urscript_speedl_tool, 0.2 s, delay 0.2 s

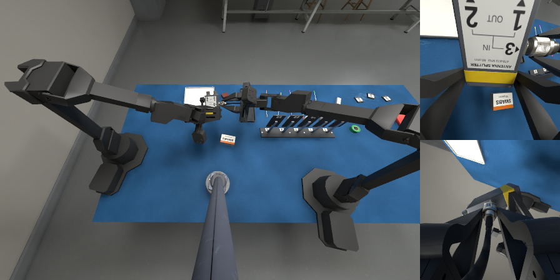R 58 464 398, -90 34 27, -11 43 -89, 19. L 12 513 382, 44 72 53, 90 -36 -26, 60. Camera 647, 0 90 44, 100 0 0

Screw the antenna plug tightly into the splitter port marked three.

speedl(in_tool([0.002, -0.006, -0.002, 0.02, 0.00, 2.00]), a=5) # right
rq_move(195) # right
speedl(in_tool([-0.002, 0.001, -0.001, -0.01, -0.01, 0.02]), a=5) # left
rq_move(43) # left
